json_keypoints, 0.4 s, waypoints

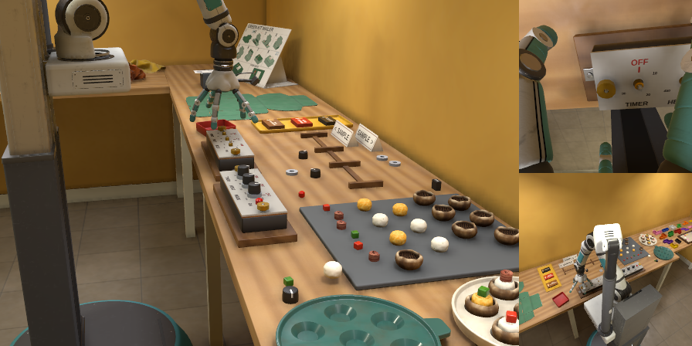R 441 100 100, -5 2 -100, -89 -46 4, 158, tips 0 -86 147, 112 -36 130, 52 72 147, -52 72 147, -112 -37 130. Base. Camera 86 -1639 528, 25 91 -32, 96 -27 -1
{"arm": {"points": [447.6, 97.3, 219.4, 520.5, 140.8, 96.5, 362.4, 59.2, 102.8], "thumb": [0.0, -86.4, 146.9], "index": [111.6, -36.4, 130.0], "middle": [52.0, 71.6, 146.7], "ring": [-51.8, 71.5, 147.0], "little": [-112.1, -36.5, 129.6]}, "base": [0.0, 0.0, 0.000]}

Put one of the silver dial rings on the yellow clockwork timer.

{"arm": {"points": [453.8, 99.4, 219.3, 512.3, 141.2, 97.1, 382.9, 64.0, 101.8], "thumb": [0.0, -72.4, 146.1], "index": [112.3, -36.7, 129.6], "middle": [42.8, 58.2, 146.1], "ring": [-42.6, 58.8, 146.2], "little": [-113.2, -36.8, 129.5]}, "base": [0.0, 0.1, 0.000]}
